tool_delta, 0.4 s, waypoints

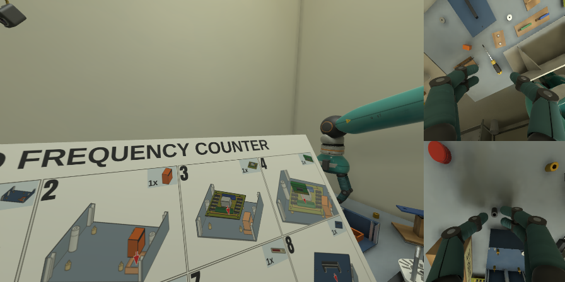R 387 237 450, 0 100 0, 52 0 -85, 21, tips 0 -20 146, 12 18 147, -12 18 147. L -295 -37 145, -1 100 0, 97 1 -22, 55, tips 0 37 145, 12 -36 147, -12 -36 147. Base. Camera 279, 0 11 99, 100 0 0

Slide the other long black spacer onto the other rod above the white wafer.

R500498523500500500499t500500500i500500500m500500500 L500500500500500500501t500500500i500500500m500500500 B500500500
